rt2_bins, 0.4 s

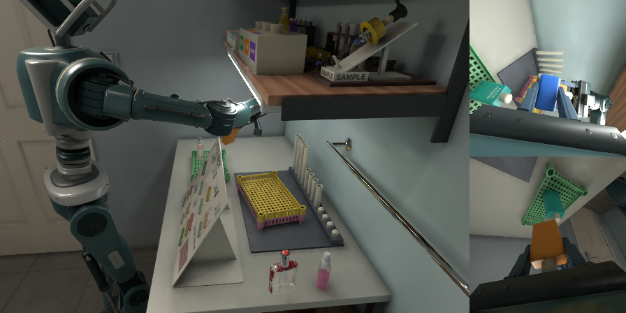R 566 -85 229, -12 70 -71, -98 -17 0, 56. L 552 4 237, 63 -68 -37, 7 -42 90, 35. Base. Camera -112 -1023 670, 53 72 -44, 81 -59 0

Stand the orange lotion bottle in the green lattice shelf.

0 128 128 128 128 128 128 139 127 130 130 128 128 128 255 128 128 128
